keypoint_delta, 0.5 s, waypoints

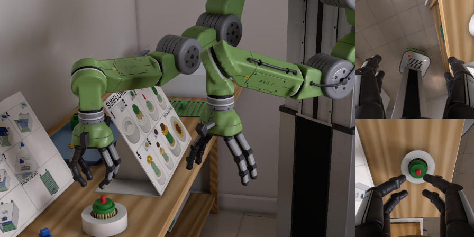R -217 624 1293, -1 100 -1, 96 1 -27, 32, tips 18 -24 147, 18 24 146, -18 23 147, -18 -23 146. L 81 576 1231, 0 100 0, -81 0 59, 126, tips 18 74 147, 18 -74 147, -18 -74 147, -18 74 147. Base. Camera 757, -1 34 94, 100 3 0

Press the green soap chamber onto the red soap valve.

R392432655476501509528500494t500486500i500513500m500514500r500486500 L499500500500500500501500500 B500500500
